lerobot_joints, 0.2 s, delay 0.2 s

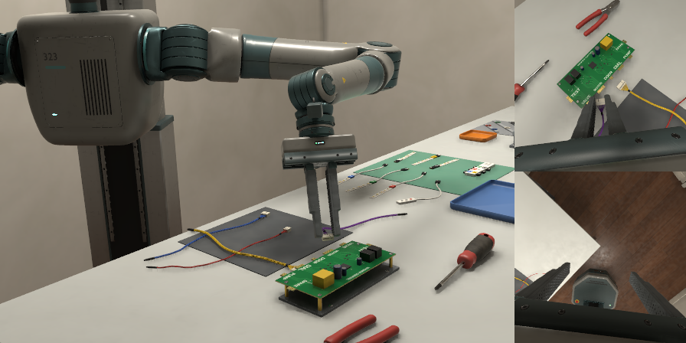R joints 114 6 -94 67 -67 97 -118, 651 31 293, 0 0 -100, 0 -100 0, 128. L joints 112 106 -116 132 62 -69 44, 430 571 52, 47 12 -87, 24 -97 -1, 19. Torso joints 613. Camera 1461 634 473, -94 -17 -29, -16 99 -4
{"right_j1.pos": 113.8, "right_j2.pos": 5.8, "right_j3.pos": -94.3, "right_j4.pos": 67.1, "right_j5.pos": -67.5, "right_j6.pos": 97.5, "right_j7.pos": -118.2, "right_grip.pos": 100, "left_j1.pos": 112.3, "left_j2.pos": 106.4, "left_j3.pos": -115.7, "left_j4.pos": 131.7, "left_j5.pos": 62.3, "left_j6.pos": -69.3, "left_j7.pos": 44.0, "left_grip.pos": 15, "t1.pos": 613.2}

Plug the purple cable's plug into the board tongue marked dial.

{"right_j1.pos": 113.8, "right_j2.pos": 5.9, "right_j3.pos": -94.3, "right_j4.pos": 67.2, "right_j5.pos": -67.5, "right_j6.pos": 97.4, "right_j7.pos": -118.2, "right_grip.pos": 100, "left_j1.pos": 110.4, "left_j2.pos": 90.9, "left_j3.pos": -120.7, "left_j4.pos": 133.8, "left_j5.pos": 52.8, "left_j6.pos": -78.2, "left_j7.pos": 82.4, "left_grip.pos": 0, "t1.pos": 613.2}
